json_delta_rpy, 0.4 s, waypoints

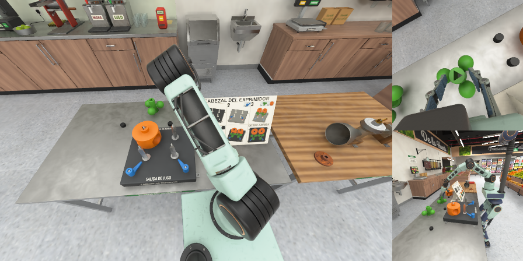R 712 53 56, 42 -14 -90, -30 -95 0, 66. Base. Camera -6 125 671, 60 -8 -80, -13 -99 0

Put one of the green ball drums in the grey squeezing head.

{"arm": {"position": {"x": -0.4, "y": 0.4, "z": -0.1}, "grip": 0.19}}
